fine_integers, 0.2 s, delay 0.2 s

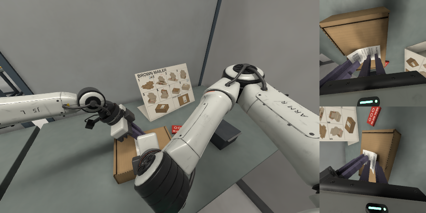R 384 -41 906, 67 1 -74, -74 -2 -67, 18. L 452 -44 894, 1 -50 -86, 100 3 0, 16. Base. Camera 153 -25 1276, 77 -23 -59, -28 -96 0
38394,-4100,90626,-18189,17644,-6845,1807,45177,-4388,89379,18944,19496,-5100,1569,0,0,0

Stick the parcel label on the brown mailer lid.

36566,-4125,91064,-18444,17916,-6412,1815,45159,-4390,88877,18979,19533,-5070,1557,-12,-3,-1
